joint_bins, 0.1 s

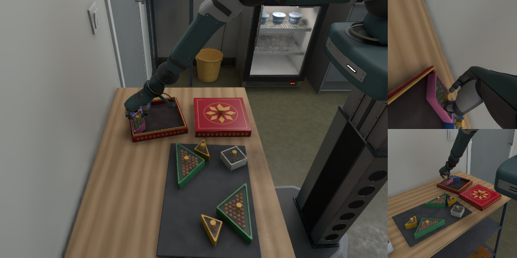R joints 10 83 63 -8 -31, 749 -125 896, 10 -33 -94, 97 25 1, 14, tips 15 26 124, 15 67 125, 7 43 72. Torso joints 880. Base. Camera 604 692 1564, -6 -74 -67, -100 7 2

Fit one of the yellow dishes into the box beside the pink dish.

127 121 139 122 132 37 128 128 128 128 128 128 128 128 128 128 128 128 128
